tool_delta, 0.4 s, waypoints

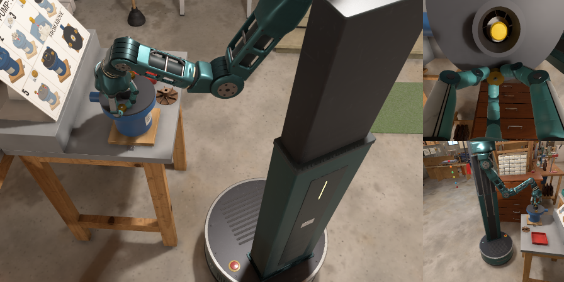R -265 869 760, 0 100 0, 85 0 -53, 20, tips 0 -15 151, 18 10 151, -16 9 151. Base. Camera 1050, 0 81 59, 100 0 0

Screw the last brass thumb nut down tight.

R501502499501500567509t500532477i459476463m539477465 B500500500
